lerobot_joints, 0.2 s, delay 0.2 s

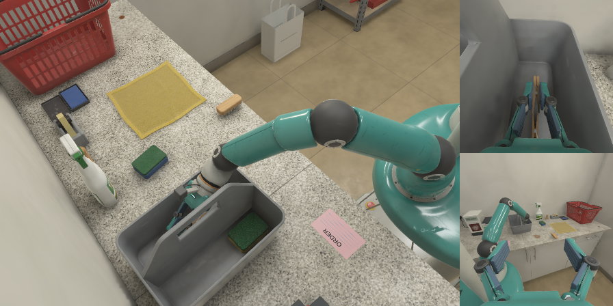R joints 13 -33 128 65 82 79, 264 -113 435, 30 95 -12, 95 -30 5, 96. L joints 48 32 90 79 -44 121, 361 766 67, -5 82 -58, 100 5 0, 11. Torso joints 563. Camera -56 841 958, 47 -30 -83, -62 -78 -7
{"right_j1.pos": 13.2, "right_j2.pos": -32.6, "right_j3.pos": 127.8, "right_j4.pos": 64.7, "right_j5.pos": 81.9, "right_j6.pos": 78.6, "right_grip.pos": 100, "left_j1.pos": 48.2, "left_j2.pos": 31.6, "left_j3.pos": 89.8, "left_j4.pos": 78.7, "left_j5.pos": -43.6, "left_j6.pos": 120.7, "left_grip.pos": 11, "t1.pos": 563.4}

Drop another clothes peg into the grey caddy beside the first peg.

{"right_j1.pos": 13.3, "right_j2.pos": -32.6, "right_j3.pos": 127.8, "right_j4.pos": 64.7, "right_j5.pos": 81.9, "right_j6.pos": 78.5, "right_grip.pos": 100, "left_j1.pos": 48.8, "left_j2.pos": 33.7, "left_j3.pos": 90.1, "left_j4.pos": 76.0, "left_j5.pos": -43.7, "left_j6.pos": 124.2, "left_grip.pos": 40, "t1.pos": 563.4}
